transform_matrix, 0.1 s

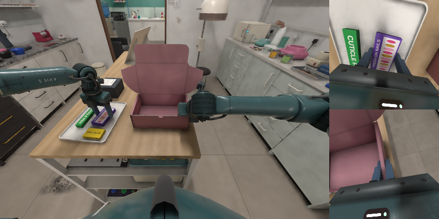R 497 -106 897, 66 -1 -75, -2 -100 -1, 9. L 524 291 862, 1 0 -100, -19 -98 -1, 59. Base. Head 0 41. Camera 113 0 1252, 75 0 -66, 0 -100 0
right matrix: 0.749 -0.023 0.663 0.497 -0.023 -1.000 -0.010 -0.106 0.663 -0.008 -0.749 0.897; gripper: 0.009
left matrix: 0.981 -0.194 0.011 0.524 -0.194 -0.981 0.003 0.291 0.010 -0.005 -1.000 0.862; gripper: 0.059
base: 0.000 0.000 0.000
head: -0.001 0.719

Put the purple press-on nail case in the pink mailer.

right matrix: 0.761 -0.022 0.648 0.496 -0.023 -1.000 -0.007 -0.106 0.648 -0.010 -0.762 0.894; gripper: 0.000
left matrix: 0.981 -0.194 0.010 0.524 -0.194 -0.981 0.004 0.289 0.009 -0.005 -1.000 0.891; gripper: 0.056
head: -0.003 0.719
